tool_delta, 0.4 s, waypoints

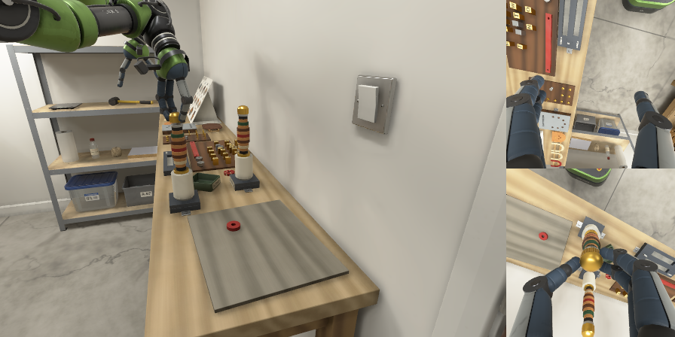R -191 131 706, 0 100 0, -74 0 68, 25, tips 0 -22 145, 12 21 146, -12 18 146. L -439 86 1153, 0 100 0, -92 0 -40, 126, tips 0 75 145, 12 -74 147, -12 -74 147. Base. Camera 383, 0 36 93, 100 0 0

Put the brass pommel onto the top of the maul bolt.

R500500503500500395506t500498500i500503500m500504500 L500500500500500500500 B500500500
